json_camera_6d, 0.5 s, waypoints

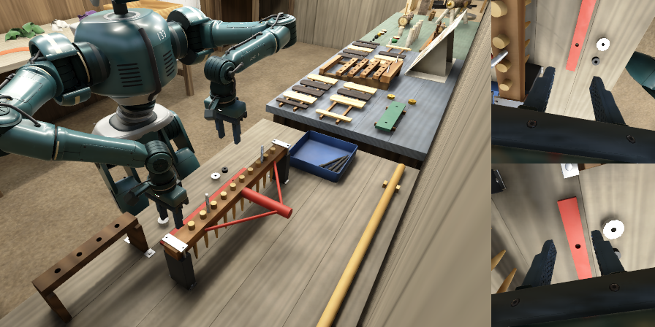R -200 150 840, 1 79 61, -82 -34 45, 46. L -48 -80 917, 8 73 68, -83 -33 45, 46. Base. Camera 702, -1 -79 -61
{"right": {"position": [-0.200, 0.150, 0.840], "rotation": [-0.568, 0.507, -0.648, -0.823, -0.341, 0.455], "gripper": 0.046}, "left": {"position": [-0.048, -0.080, 0.917], "rotation": [-0.556, 0.599, -0.576, -0.827, -0.334, 0.452], "gripper": 0.046}, "base": [0.000, 0.000, 0.000]}

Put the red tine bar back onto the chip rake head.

{"right": {"position": [-0.200, 0.168, 0.853], "rotation": [-0.569, 0.507, -0.647, -0.822, -0.339, 0.458], "gripper": 0.046}, "left": {"position": [-0.061, 0.045, 1.008], "rotation": [-0.567, 0.514, -0.643, -0.823, -0.337, 0.457], "gripper": 0.046}, "base": [0.000, 0.000, 0.000]}
